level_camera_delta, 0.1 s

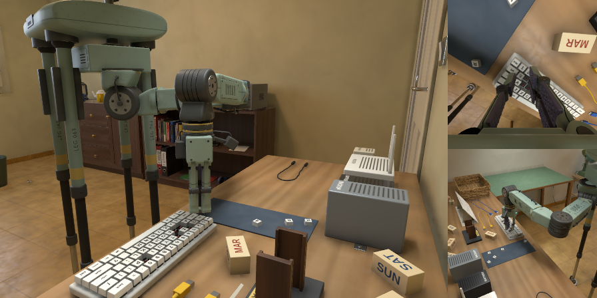R -54 259 605, 1 100 -5, 17 -5 -98, 26. Base. Camera 1061, 0 23 97, 100 0 0

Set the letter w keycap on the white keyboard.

R525496507501456500500
